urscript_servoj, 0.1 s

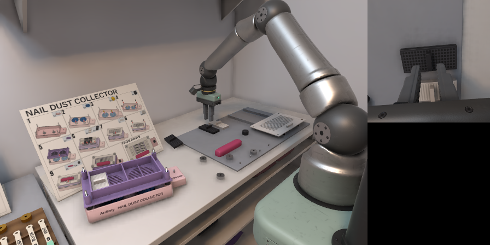R joints 27 46 17 84 -15 53 -95, 614 -166 72, 0 0 -100, 100 0 0, 22. Torso joints 497. Base. Camera -107 587 492, 71 -59 -39, -66 -75 -5
servoj([0.4776, 0.8004, 0.3017, 1.4691, -0.2703, 0.9168, -1.6624])
rq_move(205)
set_torso([0.497])
set_base([0.000, 0.000, 0.0000])

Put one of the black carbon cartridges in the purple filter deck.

servoj([0.4752, 0.8055, 0.2978, 1.4726, -0.2748, 0.9027, -1.6582])
set_base([0.000, 0.000, -0.0001])
